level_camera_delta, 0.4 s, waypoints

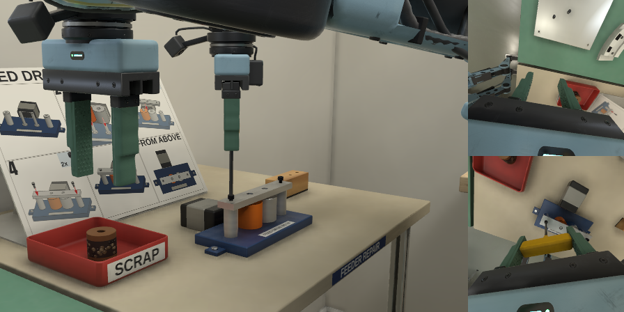R -4 120 784, 0 100 0, -2 0 100, 79. L -126 108 506, -1 100 1, -81 -1 59, 50. Base. Camera 289, 0 19 98, 100 0 0

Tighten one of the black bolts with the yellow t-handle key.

R499501500500603501490 L500500501500500500500 B500500500
